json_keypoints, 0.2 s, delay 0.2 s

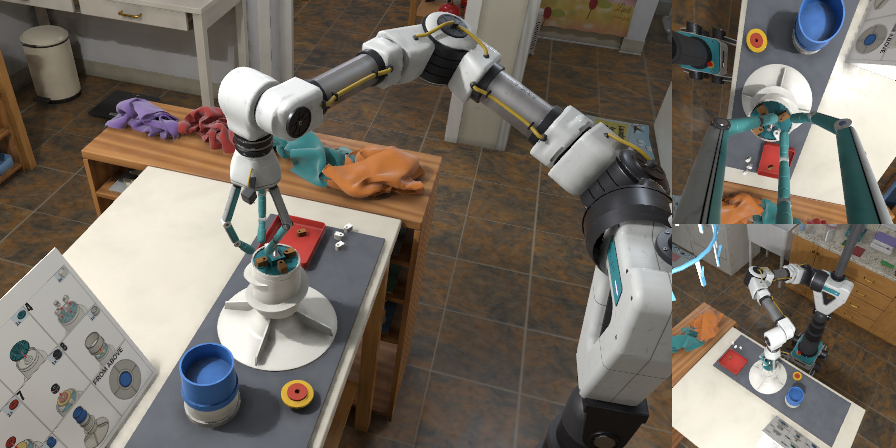R 621 -88 230, -1 0 -100, 95 -31 0, 23, tips 0 -18 200, 15 9 199, -16 9 199. Base. Camera 322 717 979, 15 -76 -63, -97 -23 4
{"arm": {"points": [621.3, -87.9, 350.4, 600.4, -81.5, 230.5, 641.0, -94.8, 230.3], "thumb": [0.0, -17.6, 199.6], "index": [15.3, 8.7, 199.3], "middle": [-15.6, 9.2, 199.3]}, "base": [0.0, 0.0, 0.000]}

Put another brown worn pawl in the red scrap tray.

{"arm": {"points": [621.3, -87.7, 342.7, 600.5, -81.0, 222.7, 641.2, -94.4, 222.6], "thumb": [0.0, -17.0, 199.1], "index": [14.8, 8.0, 199.5], "middle": [-15.7, 9.3, 199.3]}}
